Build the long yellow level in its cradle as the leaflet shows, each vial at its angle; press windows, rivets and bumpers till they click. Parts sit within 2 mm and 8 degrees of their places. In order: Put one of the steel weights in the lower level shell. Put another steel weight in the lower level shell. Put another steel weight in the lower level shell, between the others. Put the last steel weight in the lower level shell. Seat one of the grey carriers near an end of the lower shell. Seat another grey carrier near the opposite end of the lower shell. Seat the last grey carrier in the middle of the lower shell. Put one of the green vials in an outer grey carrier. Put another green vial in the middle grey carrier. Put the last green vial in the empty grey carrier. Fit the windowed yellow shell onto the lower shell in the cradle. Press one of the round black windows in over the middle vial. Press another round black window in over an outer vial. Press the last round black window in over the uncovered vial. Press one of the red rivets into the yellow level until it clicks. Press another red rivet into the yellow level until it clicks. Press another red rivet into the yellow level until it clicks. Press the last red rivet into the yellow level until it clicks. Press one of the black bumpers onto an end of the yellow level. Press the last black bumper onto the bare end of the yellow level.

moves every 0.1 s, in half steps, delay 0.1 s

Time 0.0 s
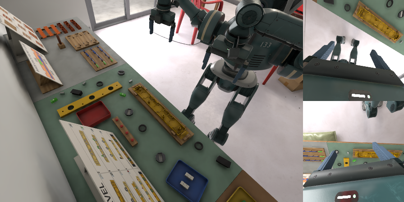C551 R513606451500600500581500441110e529572521 L564594365500600500419500558110e635556348

hold
R500494500 L500494500
R500480500e500482500 L500480500e500482500
R500468500e500466500 L500468500e500464498
R500464500e500460502 L500464500e500460498
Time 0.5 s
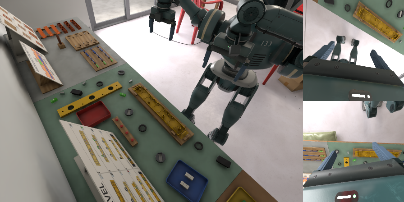C551 R513602451500600500581500441110e529568521 L564590365500600500419500558110e635552348

R500470500e500468500 L500470500e500468498
R500484500e500484500 L500484500
hold
hold
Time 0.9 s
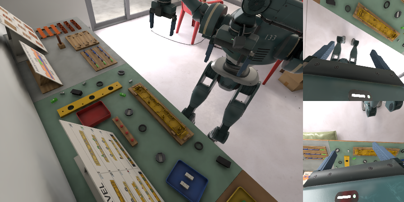C551 R513598451500600500581500441110e529563521 L564586365500600500419500558110e635547348

hold
hold
R498500500
R494504500498504498500
R488510497496510498500e494516504
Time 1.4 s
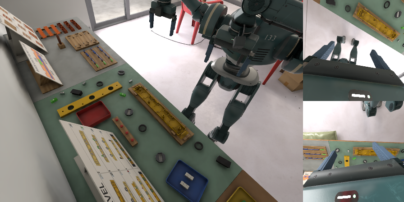C551 R513598451501600500580499440110e529564521 L564586365500600500419500558110e635547348

R482514497494514496500e490524503
R476520495492518494500e488530503
R470526492490524493500e484540501
R467532488490528491500e480544497
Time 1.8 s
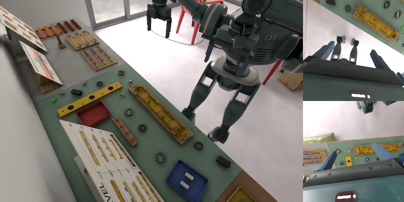C551 R507603450504600493570492429110e526571522 L564586365500600500419500558110e635547348

R465538482491528489500e476548493
R465546476493528488500e473550487
R466550470495528488500e469552478
R466552464499530490500e467548472
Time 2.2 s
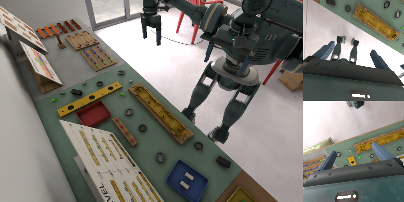C551 R500613445511598486552482416110e521582519 L564586365500600500419500558110e635547348

R466554458500530492500e464542464
R470552454502526492500e466536460
R473550450506524494500e466532454
R475548449508522498500e469522450 Le502498500
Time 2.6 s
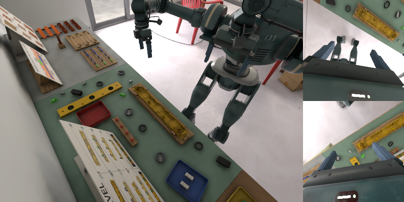C551 R493624435515598486532482407110e513590509 L564586365500600500419500558110e635547348

R477542449510522503500e471516448
R477536447512522507500e471506444 Le502500500
R478534453512518507500e475500449
R480522463510514509500e482494457 Le500500500
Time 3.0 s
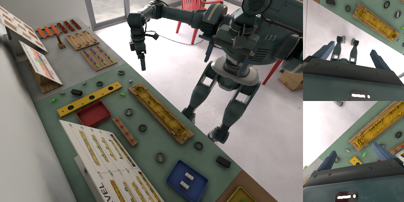C551 R487633425510599492517490402110e507592498 L564586365500600500419500558110e635547348

R482518469509514511500e484492461
R483512473509512511500e488490467 Le500498500
R485510479508508508500e494488470
R487504485504506508500e495492482
